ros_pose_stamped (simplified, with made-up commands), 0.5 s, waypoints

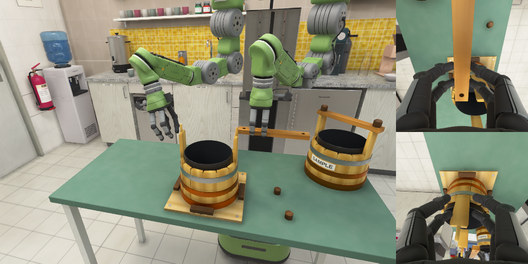R 498 -349 1031, 13 31 -94, -99 3 -13, 40, tips 19 -28 146, 18 28 147, -18 28 146, -18 -28 146. L 455 -43 1045, 0 0 -100, 100 -6 0, 23, tips 18 19 146, 18 -20 146, -18 -20 146, -18 20 146. Base. Camera 1165 -73 1370, -88 -22 -43, -23 97 -4
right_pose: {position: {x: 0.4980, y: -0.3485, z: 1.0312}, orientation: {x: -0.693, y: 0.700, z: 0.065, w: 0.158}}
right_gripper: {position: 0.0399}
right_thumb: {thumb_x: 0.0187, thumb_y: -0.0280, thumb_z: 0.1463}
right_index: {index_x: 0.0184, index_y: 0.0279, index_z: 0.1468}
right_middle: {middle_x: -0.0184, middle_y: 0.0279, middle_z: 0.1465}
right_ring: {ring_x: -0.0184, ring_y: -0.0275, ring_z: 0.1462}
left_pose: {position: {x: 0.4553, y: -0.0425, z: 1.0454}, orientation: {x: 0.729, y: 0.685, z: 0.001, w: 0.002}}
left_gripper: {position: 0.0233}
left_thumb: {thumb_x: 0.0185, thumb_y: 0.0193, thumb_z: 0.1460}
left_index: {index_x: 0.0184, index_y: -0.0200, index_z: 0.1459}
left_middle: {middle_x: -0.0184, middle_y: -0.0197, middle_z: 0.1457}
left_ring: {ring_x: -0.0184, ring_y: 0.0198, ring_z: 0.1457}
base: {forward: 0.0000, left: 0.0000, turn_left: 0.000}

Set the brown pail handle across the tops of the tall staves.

right_pose: {position: {x: 0.4979, y: -0.3487, z: 1.0312}, orientation: {x: -0.693, y: 0.700, z: 0.065, w: 0.158}}
right_gripper: {position: 0.0395}
right_thumb: {thumb_x: 0.0187, thumb_y: -0.0274, thumb_z: 0.1463}
right_index: {index_x: 0.0184, index_y: 0.0279, index_z: 0.1469}
right_middle: {middle_x: -0.0184, middle_y: 0.0276, middle_z: 0.1462}
right_ring: {ring_x: -0.0184, ring_y: -0.0277, ring_z: 0.1461}
left_pose: {position: {x: 0.3978, y: -0.1232, z: 1.0064}, orientation: {x: 0.667, y: 0.745, z: 0.001, w: -0.003}}
left_gripper: {position: 0.0085}
left_thumb: {thumb_x: 0.0185, thumb_y: 0.0013, thumb_z: 0.1385}
left_index: {index_x: 0.0184, index_y: 0.0058, index_z: 0.1346}
left_middle: {middle_x: -0.0184, middle_y: 0.0053, middle_z: 0.1346}
left_ring: {ring_x: -0.0184, ring_y: -0.0042, ring_z: 0.1357}
base: {forward: -0.0001, left: -0.0001, turn_left: 0.000}
